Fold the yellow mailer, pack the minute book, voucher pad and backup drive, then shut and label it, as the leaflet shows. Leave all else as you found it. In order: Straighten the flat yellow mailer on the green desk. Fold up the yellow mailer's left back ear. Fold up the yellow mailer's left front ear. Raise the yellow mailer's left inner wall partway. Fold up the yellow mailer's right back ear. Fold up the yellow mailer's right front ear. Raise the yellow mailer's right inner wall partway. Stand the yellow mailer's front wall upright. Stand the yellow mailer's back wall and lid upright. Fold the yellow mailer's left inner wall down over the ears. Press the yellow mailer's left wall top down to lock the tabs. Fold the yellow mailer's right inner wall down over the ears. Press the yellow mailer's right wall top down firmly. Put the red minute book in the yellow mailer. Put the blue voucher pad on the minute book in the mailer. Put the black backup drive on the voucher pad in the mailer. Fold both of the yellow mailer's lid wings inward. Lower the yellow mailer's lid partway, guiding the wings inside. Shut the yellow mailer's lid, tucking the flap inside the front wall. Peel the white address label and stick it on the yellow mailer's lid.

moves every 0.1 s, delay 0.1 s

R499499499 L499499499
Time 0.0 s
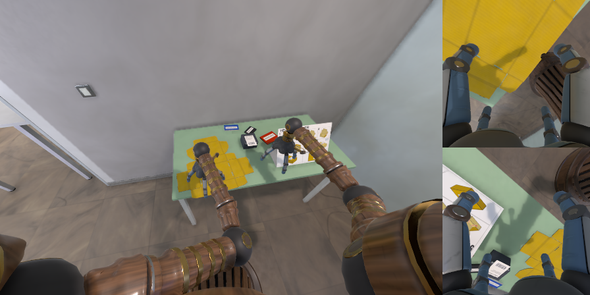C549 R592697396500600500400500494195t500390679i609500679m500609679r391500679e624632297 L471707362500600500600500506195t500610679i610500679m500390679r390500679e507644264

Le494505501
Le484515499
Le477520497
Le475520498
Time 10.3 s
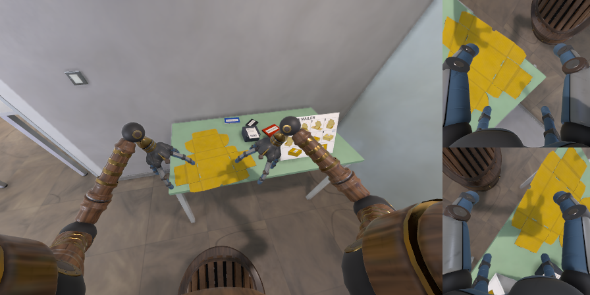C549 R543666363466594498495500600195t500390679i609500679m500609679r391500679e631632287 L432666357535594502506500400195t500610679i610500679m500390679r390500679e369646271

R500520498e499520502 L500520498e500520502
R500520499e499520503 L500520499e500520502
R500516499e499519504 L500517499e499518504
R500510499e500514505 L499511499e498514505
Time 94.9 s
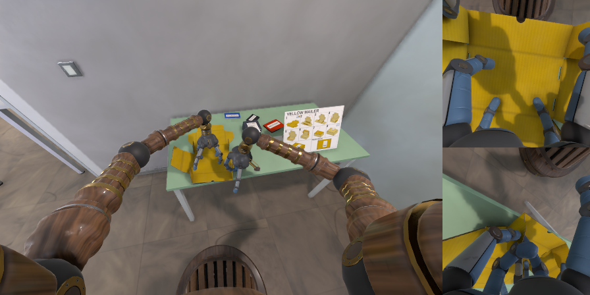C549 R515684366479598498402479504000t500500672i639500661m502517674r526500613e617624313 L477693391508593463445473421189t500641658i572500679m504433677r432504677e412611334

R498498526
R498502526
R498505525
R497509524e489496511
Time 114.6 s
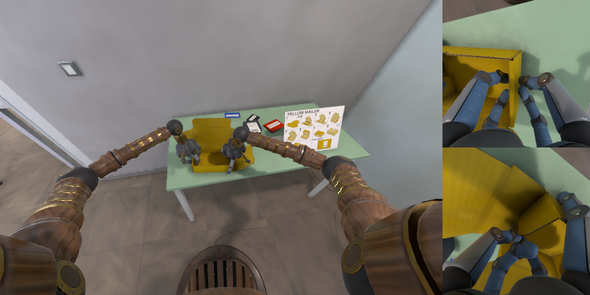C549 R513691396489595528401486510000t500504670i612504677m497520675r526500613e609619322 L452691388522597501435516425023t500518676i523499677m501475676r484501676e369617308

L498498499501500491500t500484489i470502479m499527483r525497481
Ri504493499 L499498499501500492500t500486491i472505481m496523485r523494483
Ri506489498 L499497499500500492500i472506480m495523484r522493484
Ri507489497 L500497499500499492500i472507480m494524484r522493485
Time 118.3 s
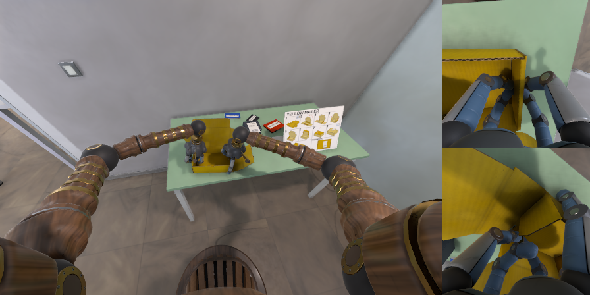C549 R512692396489596527401486509000t500504670i614501677m497520675r526500613e609620323 L452693389479598499435485425010t500516673i515496672m505486670r489505671e386606326

hold
hold
L500512497500499500500
L499511497500499498500t500484490m495519488r521494484
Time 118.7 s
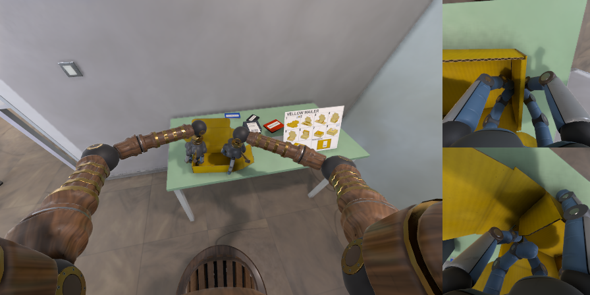C549 R512691396489596527401486509000t500504670i614501677m497520675r526500613e609620323 L452693389478598499435485426010t500516673i515496672m505486670r489506671e386606327

L499509497500500496500
L499507497500500495500
L499505497500499493500t500485491i476504484r521495485
L498503497500499492500
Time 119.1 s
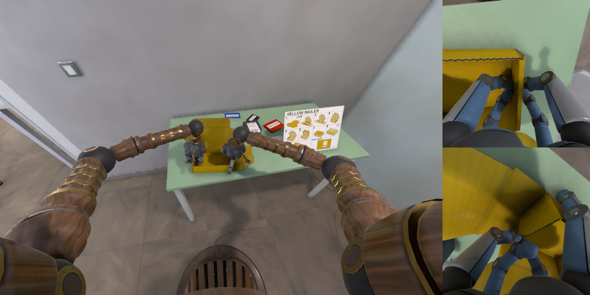C549 R512691396489596527401486509000t500504670i614501677m497520675r526500613e609619322 L452693389484599500434489426010t500516673i514496672m505486670r489505671e383607324

L499501497500500492500t500487492i477504484m495518488r519495486
L499500497500500493500t500488493i478504485m495517489r518496487
L499499498501499495500t500489494i480504486m496516490r517497488
L499498498501499496500t500490494i481504487m496515491r516497489
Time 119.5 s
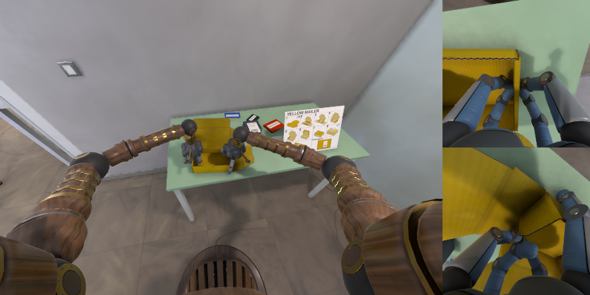C549 R513691396489596527401486509000t500504670i614501677m497520675r526500613e609619322 L452693388496600500433497426009t500514672i514496673m504485671r490504671e378610319

Lt500491495i482504488m496514492r515497490
Lt500492495i483504489m496513492r514497491
L501499500500500500500t500493496i484504490m496512493r512498492
Lt500494497i485504491m496511494r511498493
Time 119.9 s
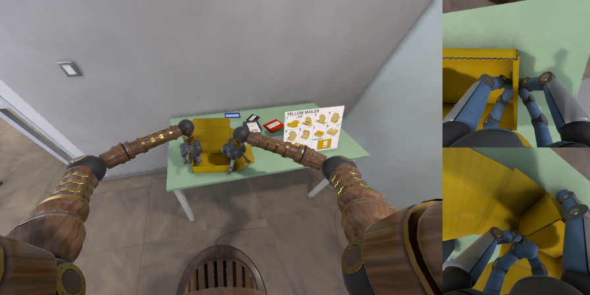C549 R513691396489595528401486509000t500504670i614501677m497520675r526500613e609619322 L451692388499600500434500425010t500514673i514496673m504485671r489504671e376611317

Li486504491m496510495
Lt500492495i483504488m496513492r514498491
Lt500486491i476504482m496520486r521498485
L500499499500500499500t500485490i475503481m496521485r522498483
L499499499500500498500
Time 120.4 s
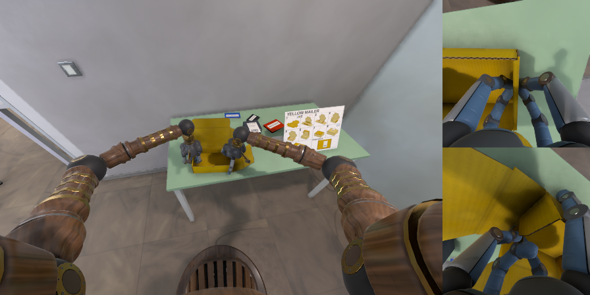C549 R513691396489595527401486509000t500504670i614501677m497520675r526500613e609619322 L452692388499600500434500425009t500515673i514496673m504485671r489504671e376611317

L499499499500500498500
L500499499501500497500
L500499499501499497500
L500499499500499497500i475503481e498500499
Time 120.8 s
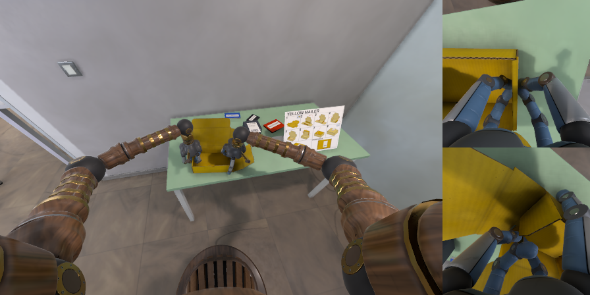C549 R513691396489595527401486509000t500504670i614501677m497520675r526500613e609619322 L451692388502600500433502426009t500514673i514496673m504485671r490504671e375612315

hold
L499499499500500498500t500486491m496521485r521496484
hold
hold
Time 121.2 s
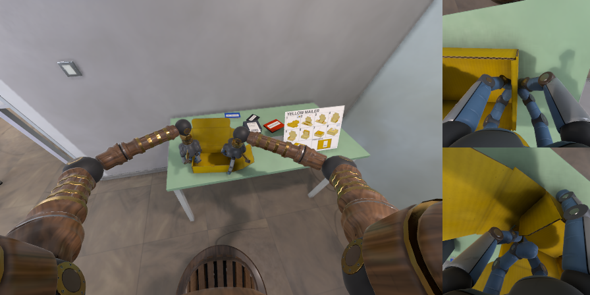C549 R513691396489595527401486509000t500504670i614501677m497520675r526500613e609619322 L451692388505600500434504425009t500514673i514496673m504485671r490504671e373611315

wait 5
L500500499
L500501499500500501500
L500502499500500502500
L500502499
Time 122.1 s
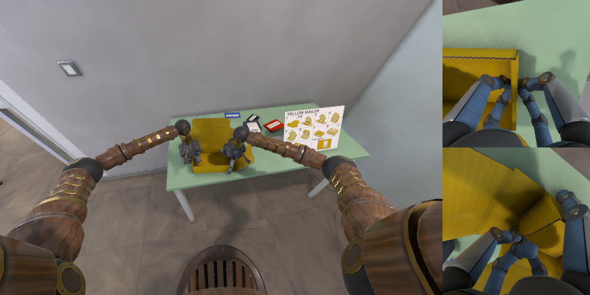C549 R513691396489596527401486509000t500504670i614501678m497520675r526500613e609619322 L451692388505600500433503425009t500514673i514495673m504485671r490504671e374612315

L500502499500499501500
hold
L500502499500500500500
hold
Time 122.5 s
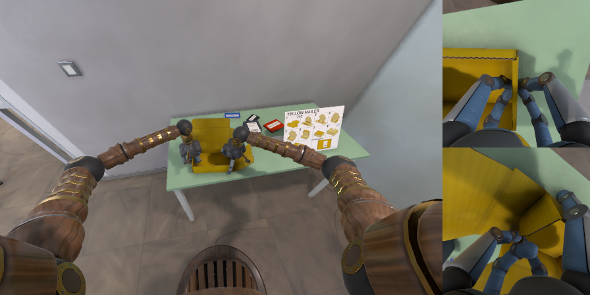C549 R513691396489596527401486509000t500504670i613501678m497520675r526500613e609619322 L451692388503600500433502425009t500514673i514496673m504485671r490504671e374611316

Rt500487509i509500495m500504499
Rt500488503i513500493m500507500
Rt500487504i516500492m500507500
R500500500501501500500t500487503i516500491m500507499
Rt500487503i512500492m500507499
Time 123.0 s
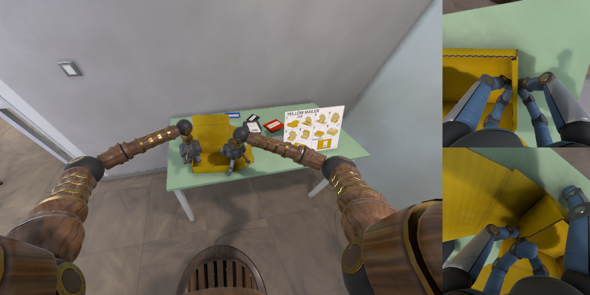C549 R513692396489595528401486509013t500493674i625501671m497525675r526500613e609620322 L451692388503600500433502425009t500514673i514496673m504486671r490504671e374611316

Rt500487502i507500494m500507499
Rt500487501i505500495m502510502
Rt500487501m502513504
Rt500487500i502499498m502514504
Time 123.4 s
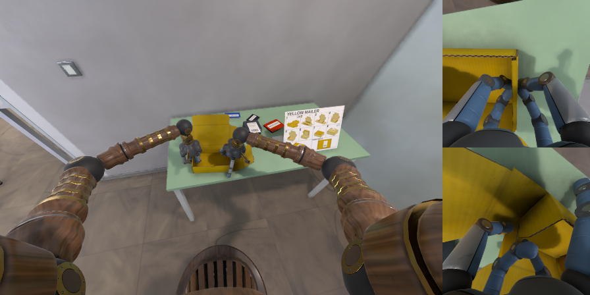C549 R513692396489595529402486510038t500476677i637501663m497533674r526500613e609620322 L451692388503600500433502425009t500514673i514496673m504486671r490504671e374611316

Rt500487500
Rt500488499m501505502 Lt500487491i474503480m497521485
Rm501502501
Rt500493499
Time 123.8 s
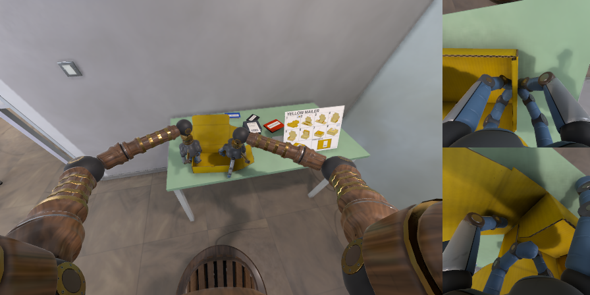C549 R513692396489595529402486510067t500460677i639500662m499547678r526500613e609620322 L451692388503600500433502425009t500514673i514496673m504486671r490504671e374611316

Rt500492500
Rt500492501
Rt500492503
R501499499t500496505
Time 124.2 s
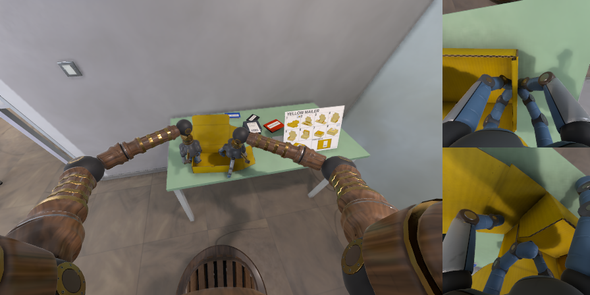C549 R512692396489595529402486510076t500451676i639500662m500547679r526500613e609620322 L451692388503600500433502425009t500514672i514496673m504486671r490504671e374611316

Rt500502505
Rt500507504
Rt500510501
Rt500510497
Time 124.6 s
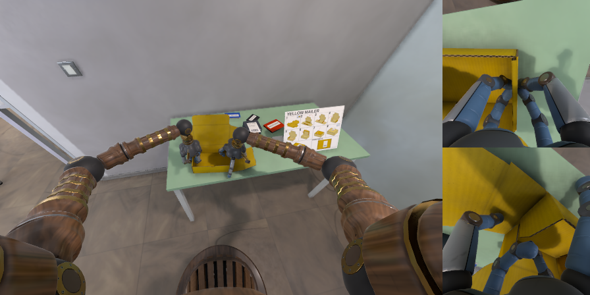C549 R513691396489595529402486510076t500451682i639500662m500547679r526500613e609620322 L451692388503600500433502425009t500514672i514496673m504486671r490504671e374611316

Rt500503495
Rt500492496
Rt500494498
Rt500493501
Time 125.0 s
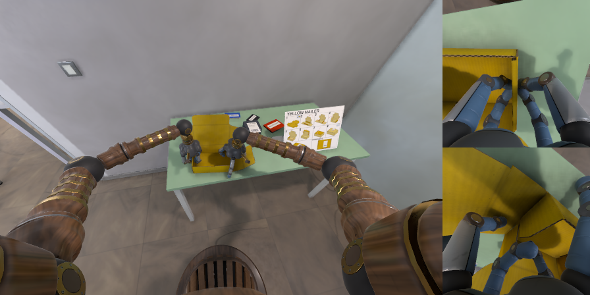C549 R513691396489595529402486510070t500457678i639500662m500547679r526500613e609620322 L451692388503600500433502425009t500514672i514496673m504486671r490504671e374611316

R500497499t500495502
R501491498t500494503
R502482497499500500500t500497502
R502472496t500502500
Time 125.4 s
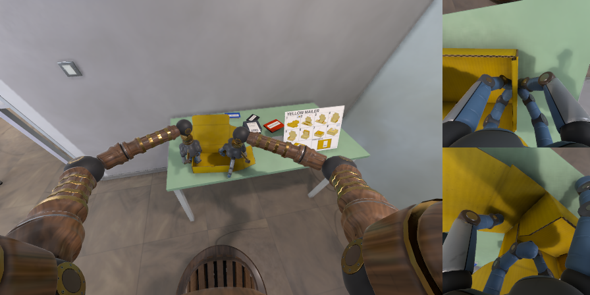C549 R513690396489595529402486510078t500450679i639500662m500547679r526500613e610619322 L451692388503600500433502425009t500514672i514496673m504486671r490504671e374611316

R502466496498499499500t500504499
R502463496
R502468496e502483508
R502476497499500500500e502486507
